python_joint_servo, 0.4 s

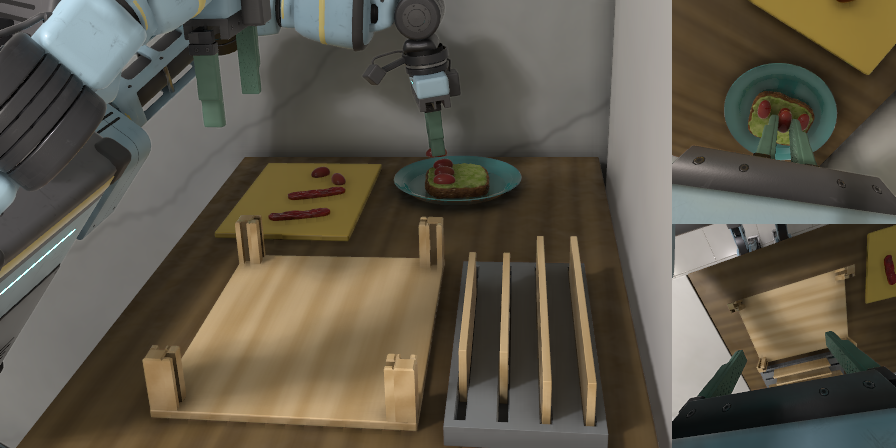R joints 167 -1 -76 65 -57 115 -102, 429 45 293, 0 0 -100, 0 100 0, 110. L joints 0 126 27 70 121 -80 14, 573 545 73, 10 1 -100, -26 97 -1, 17. Torso joints 225. Base. Camera 765 -873 557, -23 89 -39, 97 22 -6
right.servo_j([2.909, -0.022, -1.327, 1.129, -0.998, 2.010, -1.773])
right.gripper.move(0.110)
left.servo_j([-0.001, 2.207, 0.473, 1.225, 2.119, -1.389, 0.246])
left.gripper.move(0.017)
torso.move(0.225)
base.move(0.000, 0.000, 0.000)

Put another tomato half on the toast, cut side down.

right.servo_j([2.909, -0.021, -1.326, 1.131, -0.996, 2.010, -1.772])
left.servo_j([-0.227, 2.313, 0.573, 0.941, 2.203, -1.385, 0.000])
left.gripper.move(0.015)
